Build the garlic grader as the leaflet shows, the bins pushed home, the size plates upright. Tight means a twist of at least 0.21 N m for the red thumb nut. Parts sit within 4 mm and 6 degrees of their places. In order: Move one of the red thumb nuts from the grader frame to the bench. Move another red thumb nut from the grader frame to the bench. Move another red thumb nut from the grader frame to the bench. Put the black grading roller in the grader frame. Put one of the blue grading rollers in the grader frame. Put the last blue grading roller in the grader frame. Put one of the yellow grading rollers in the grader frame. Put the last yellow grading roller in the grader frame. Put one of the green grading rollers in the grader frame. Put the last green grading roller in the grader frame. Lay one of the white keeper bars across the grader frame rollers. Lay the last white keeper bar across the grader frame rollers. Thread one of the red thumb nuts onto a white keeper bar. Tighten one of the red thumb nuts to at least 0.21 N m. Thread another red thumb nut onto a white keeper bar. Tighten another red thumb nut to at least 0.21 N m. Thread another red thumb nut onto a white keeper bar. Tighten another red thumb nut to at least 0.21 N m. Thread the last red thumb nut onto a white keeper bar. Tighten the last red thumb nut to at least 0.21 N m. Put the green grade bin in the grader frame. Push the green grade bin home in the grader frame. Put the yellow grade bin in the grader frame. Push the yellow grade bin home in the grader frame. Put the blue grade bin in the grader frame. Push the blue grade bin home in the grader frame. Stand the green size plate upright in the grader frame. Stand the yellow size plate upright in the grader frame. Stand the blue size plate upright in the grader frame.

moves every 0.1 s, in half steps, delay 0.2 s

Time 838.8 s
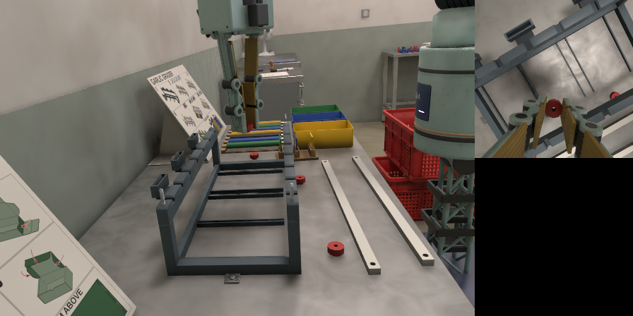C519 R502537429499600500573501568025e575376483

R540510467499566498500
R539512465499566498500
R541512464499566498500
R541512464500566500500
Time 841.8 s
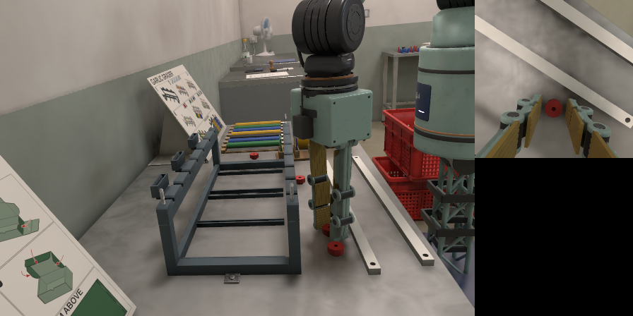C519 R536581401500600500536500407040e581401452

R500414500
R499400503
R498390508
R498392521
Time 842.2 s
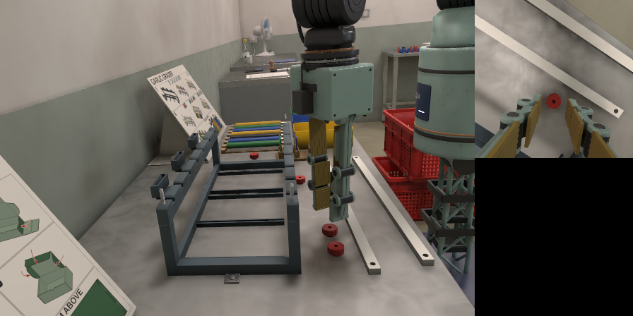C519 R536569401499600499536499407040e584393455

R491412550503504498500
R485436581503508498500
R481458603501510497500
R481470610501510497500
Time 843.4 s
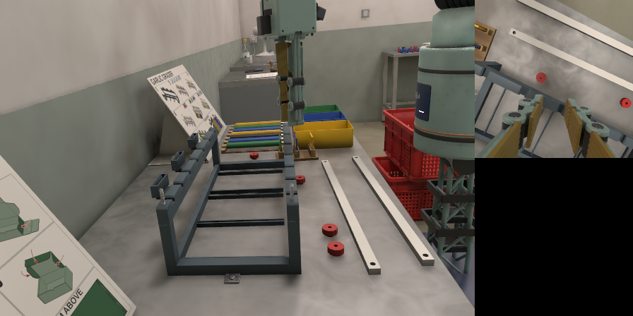C519 R527541456500600498521498402037e584361494

R479506614503510501500
R479506614504510499497
R481508613504510499500
R481510613504510499500
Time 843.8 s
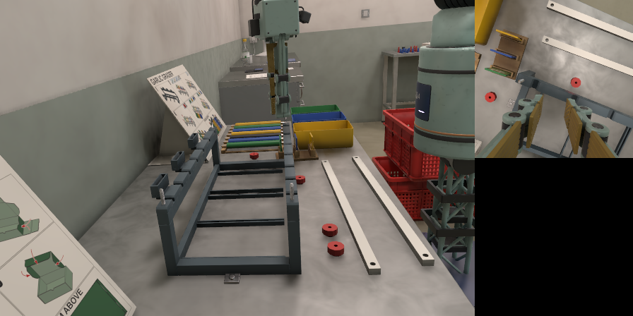C519 R523542480500600498514498401037e579358508

R482510615503510501500
R481514613503510501500
R482514615506508501500
R480516611506508501500
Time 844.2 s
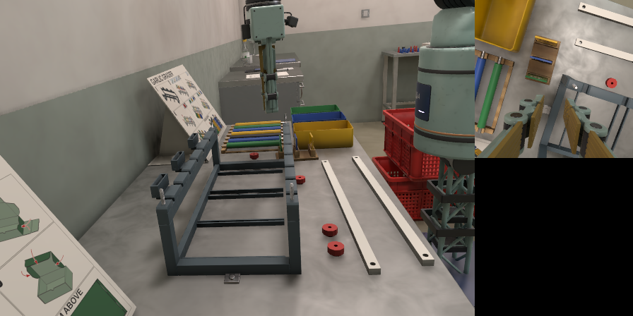C519 R519544504500600498506498400034e574357522

R481520613504510499500
R482524615503510501497
R481528610503510501500
R482532607506510501500
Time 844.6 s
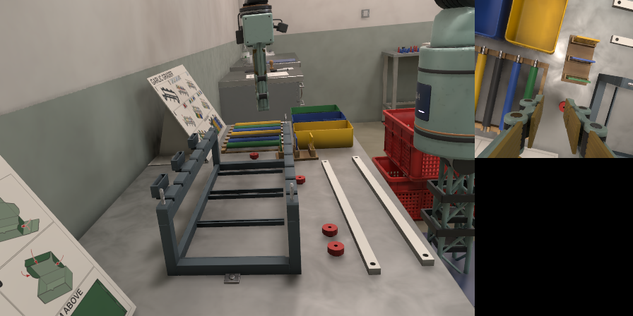C519 R515548528501600498499498400034e569358537

R482540607506510501500
R483548602504508502500
R485558583503506501500
R489560561503504501500
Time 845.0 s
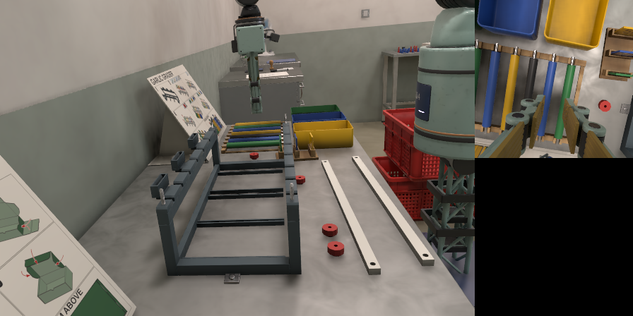C519 R511555551501600498492499400031e562363552

R493554536504504502500
R497542517
R498524504
hold
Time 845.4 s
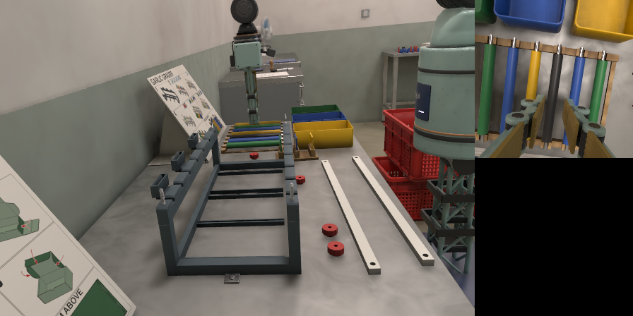C519 R509567563501600498489498401031e553372562

hold
hold
R499516498
R502532499
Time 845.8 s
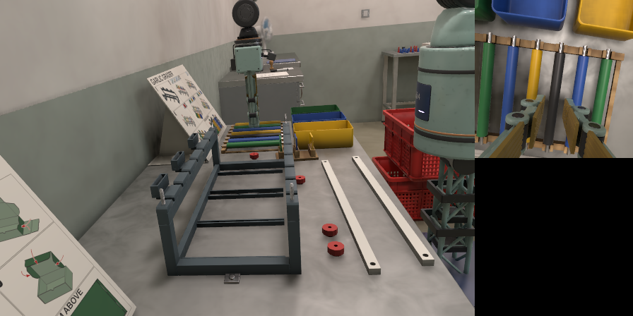C519 R509568563500600499489499401031e552374562

R502542499
R500540500
R500534500
R500528500
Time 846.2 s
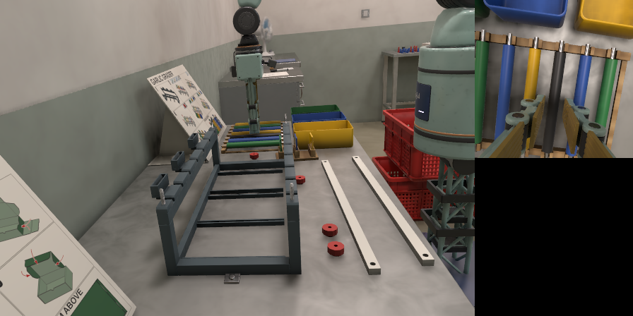C519 R509575563500600500489500401031e548378562

R502518499
R500510500
hold
hold
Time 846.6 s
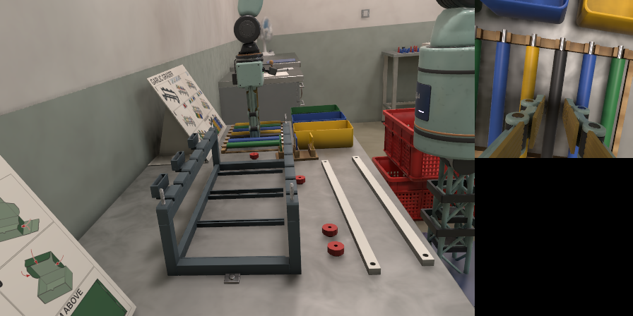C519 R509580562500600500489500401031e545383562

R500500500500500500480
hold
hold
hold
hold
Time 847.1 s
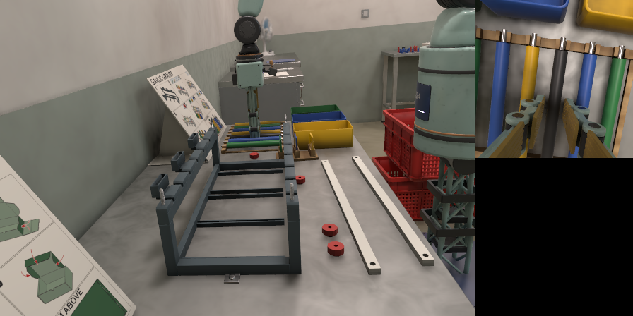C519 R509581563500600500489500401028e544383562

hold
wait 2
R500478500
R501454497
R499430484
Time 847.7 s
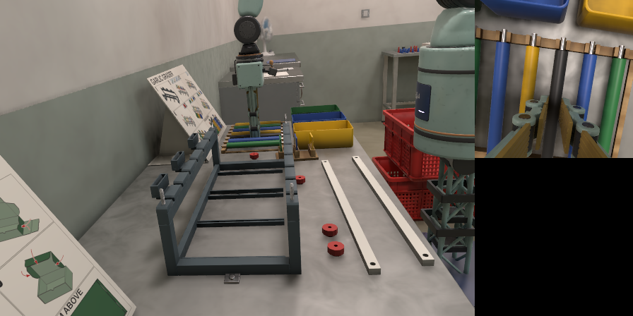C519 R509580563500600500489500401018e544383562

R496424466
R494428439
R493438420
R491448406
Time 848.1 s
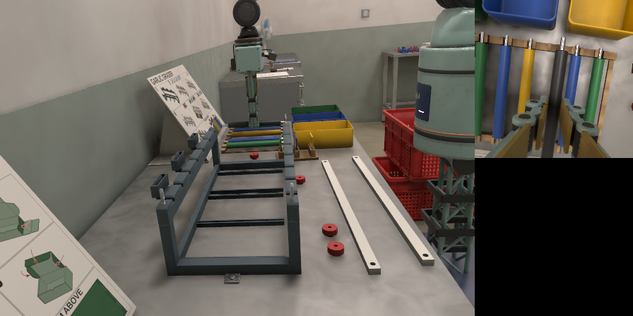C519 R509566558499600500489500401018e552373559

R493452405
R492456404
R492458404
R492460404
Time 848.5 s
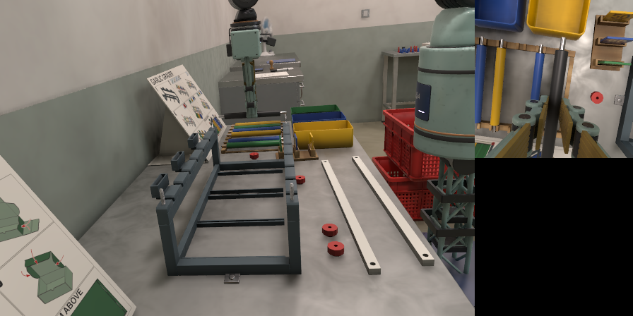C519 R507555538500600501489501401018e560366546

R492460404
R490460402
R492462401
R491470399
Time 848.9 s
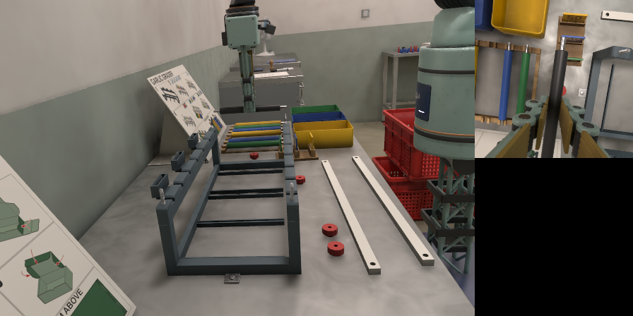C519 R505546518500600501489501401018e566362533

R492484404
R492506415
R493526434
R497536463
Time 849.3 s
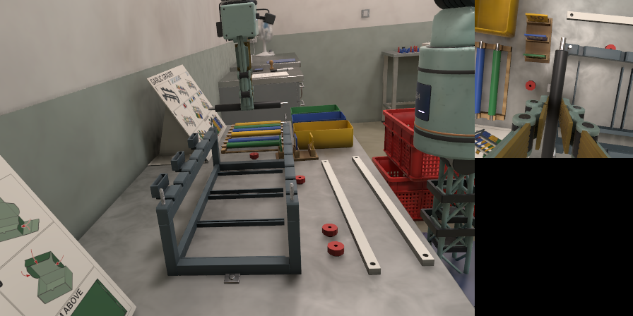C519 R503541497500600501489501401018e570361521

R498532487
R500520500
hold
R500498500500500500500
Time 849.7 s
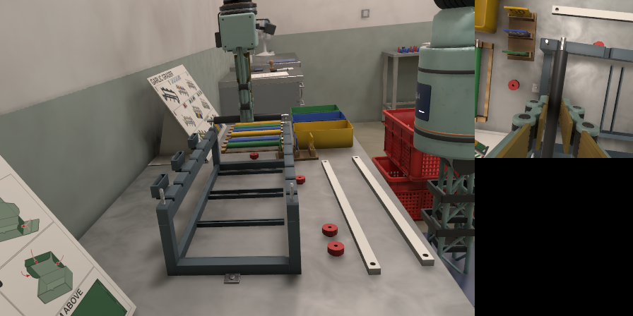C519 R503547490500600500489500401018e567366515

hold
R500502500
R500514500
R500526500
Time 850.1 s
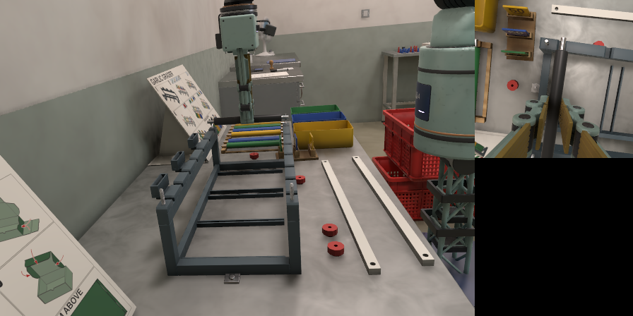C519 R503548490500600500489500401018e566367515

R497532499
R500526500
R500516500
R500508500500500500513
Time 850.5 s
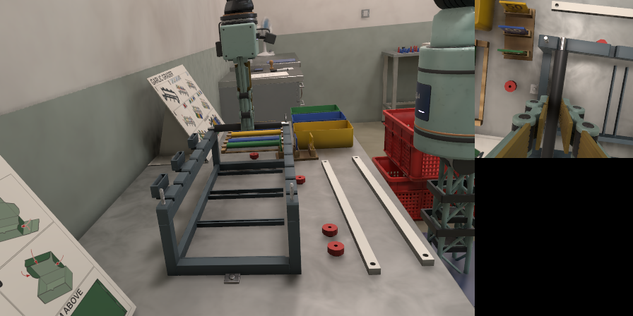C519 R503553490500600500489500401018e564370514

hold
hold
hold
hold
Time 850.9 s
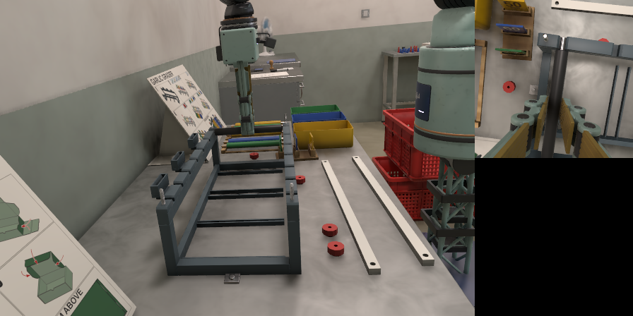C519 R503555490500600500489500401028e562371513

hold
R500478500
R501454504
R504438524
R504444548
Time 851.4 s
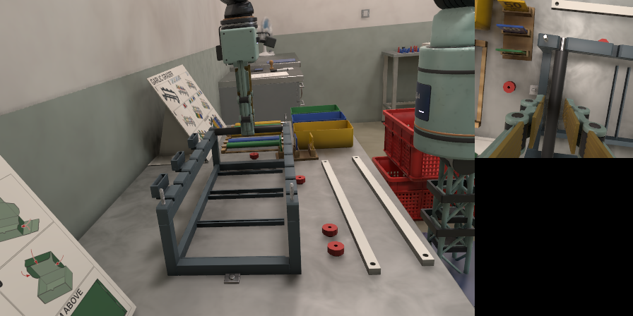C519 R503554490500600500489500401032e563370514

R506468579
R511496600
R510516610
R510520610
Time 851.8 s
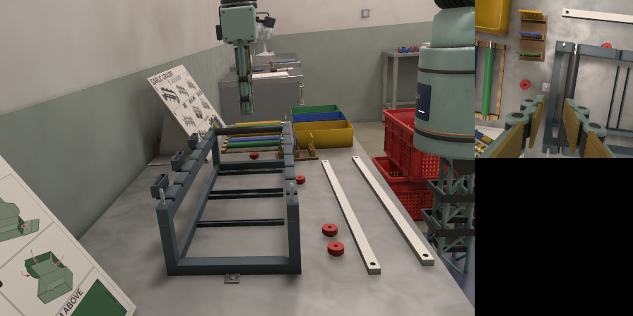C519 R504542499500600500489500401032e569362522

R512520609
R511520607
R511522607
R509524608
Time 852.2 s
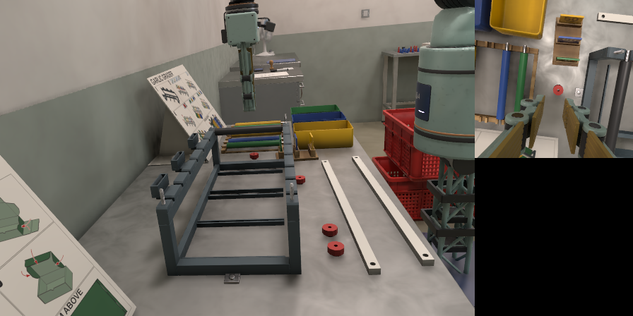C519 R506546522500600499489499401032e566361536

R509526608
R509528608
R510530605
R511532604
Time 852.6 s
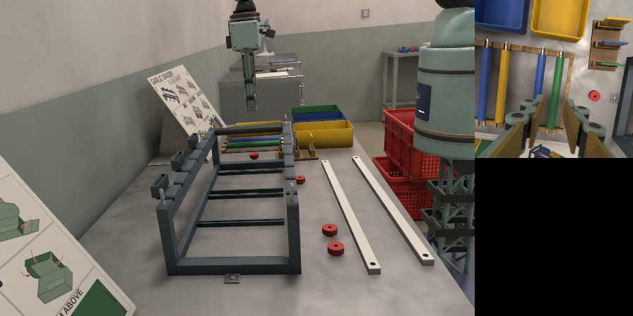C519 R508551545500600498489498401032e563362551

R511534604
R509538601
R507542588
R506542571
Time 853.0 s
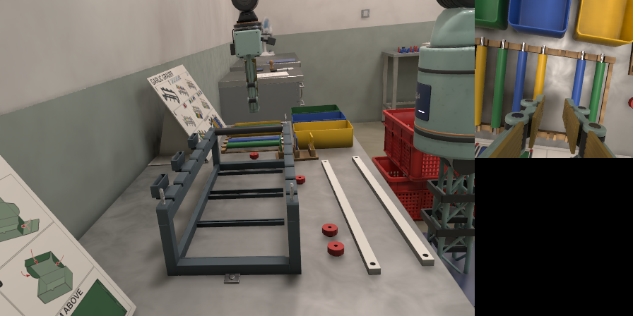C519 R510557568500600498489498401032e559366566

R503538547
R501532526
R501518509
hold
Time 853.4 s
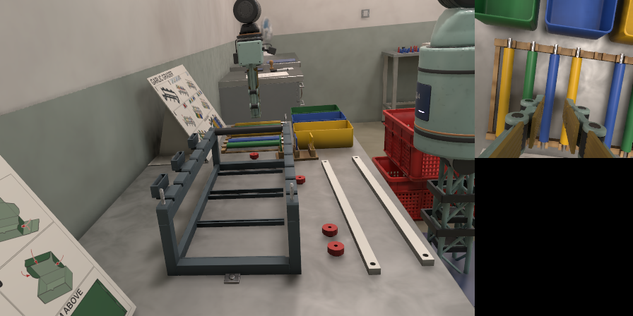C519 R512566583501600498489498401032e555372578

R500500500
hold
R500502500
R499516498
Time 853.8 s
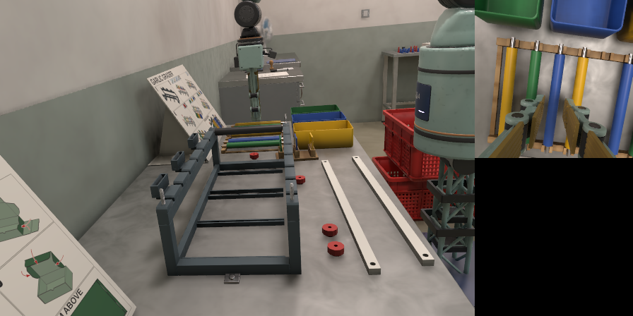C519 R512568584500600500489500401032e553374578

R497532499
R496542501
R497540499
R500534500
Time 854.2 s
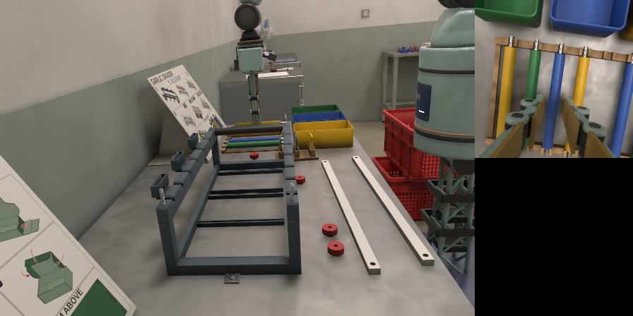C519 R511572584501600500489500401032e551376578

R502528499
R502518499
R500508500
R500502500
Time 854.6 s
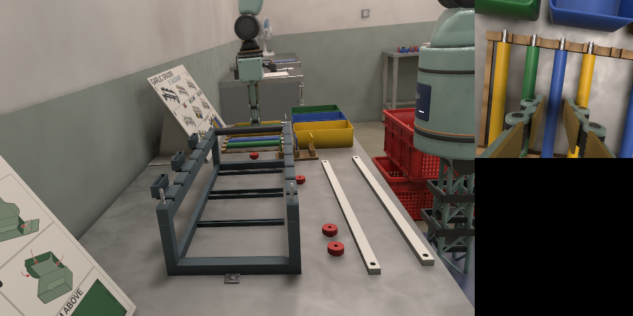C519 R511579584501600500489500401032e546382579

hold
hold
R500498500500500500479
hold
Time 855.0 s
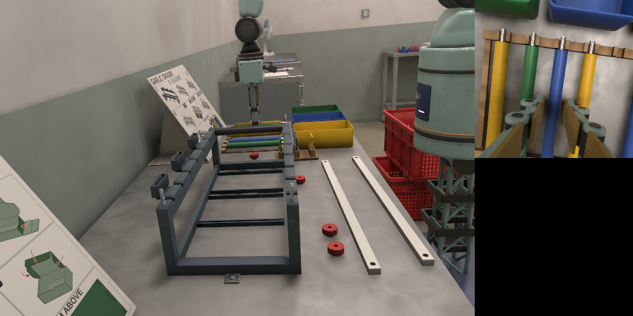C519 R511581584500600500489500401032e546383579

R500500500
hold
hold
hold
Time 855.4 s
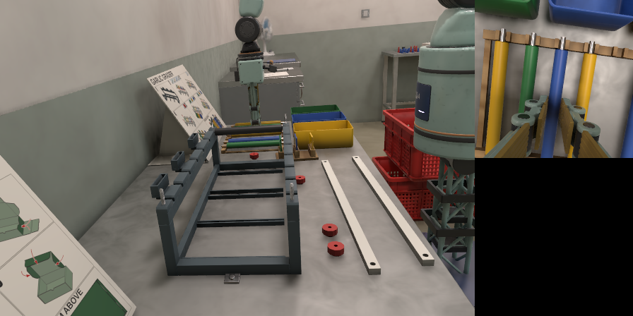C519 R511580584500600500489500401019e546383579

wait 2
R500478500
R500452500
R501418494
R499406484500500500500
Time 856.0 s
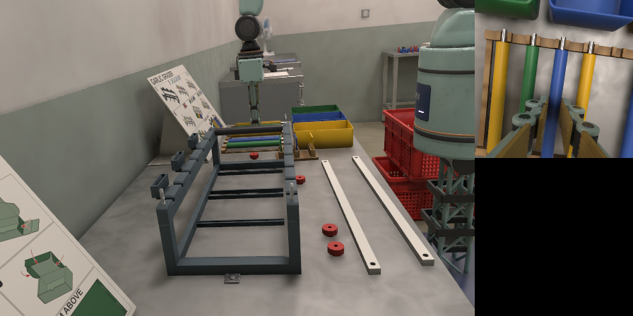C519 R511578584500600500489500401018e547382579

R495412455
R493430422
R489450400
R489458393
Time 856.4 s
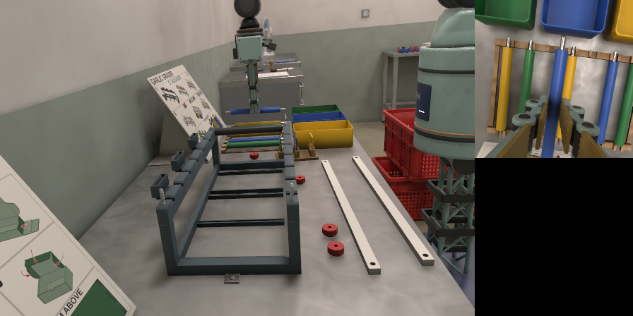C519 R511560578499600500489500401018e557368574

R489466393
R488468391
R490472390
R490476390
